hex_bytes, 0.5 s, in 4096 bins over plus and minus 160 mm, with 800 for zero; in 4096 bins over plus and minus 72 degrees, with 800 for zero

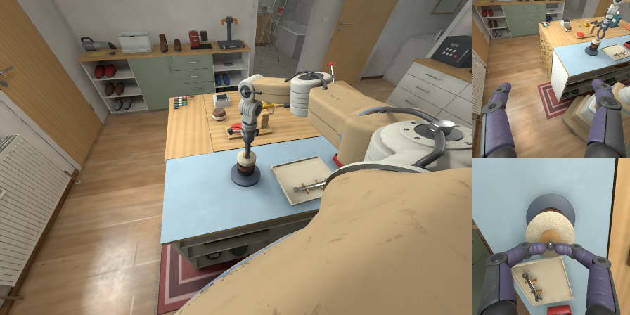R 55 564 548, 0 100 0, 2 0 100, 11, tips 0 -15 130, 0 12 131. L -544 239 -168, 13 51 85, 99 -8 -10, 126, tips 0 75 146, 0 -74 147. Base. Head -42 48. Camera 1584, 1 74 68, 100 -1 0

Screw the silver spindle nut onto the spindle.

7F37FE8107F67F761ECC180078C8148008D68387FF7FE801800800800000800800800800800800800800800800800
